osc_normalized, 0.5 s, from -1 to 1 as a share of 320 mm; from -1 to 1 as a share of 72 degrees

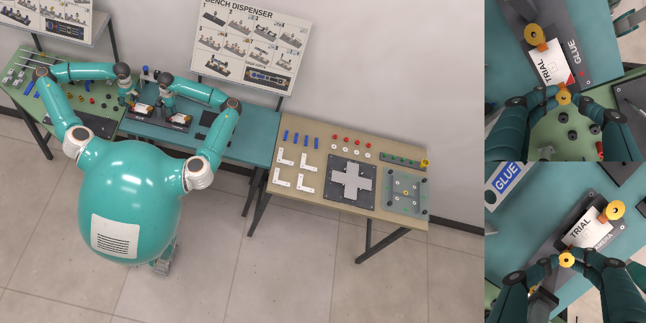R 468 6 865, 6 0 -100, -71 -71 -4, 15, tips 0 -17 144, 12 15 145, -12 15 145. L 462 189 862, 5 -3 -100, -90 44 -6, 17, tips 0 17 145, 12 -17 147, -12 -17 147. Base. Camera -600 -367 2462, 49 -1 -87, 21 -97 13

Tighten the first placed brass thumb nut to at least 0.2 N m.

[-0.008, -0.005, -0.004, 0.000, 0.000, 0.000, 1.00, 0.000, -0.002, 0.003, 0.000, 0.000, 0.000, 0.000, 0.003, 0.001, -0.001, -0.005, 0.002, -0.005, 0.005, 0.636, 0.60, 0.000, 0.016, 0.001, 0.000, -0.017, 0.001, 0.000, -0.020, 0.001, 0.000, 0.000, 0.000]
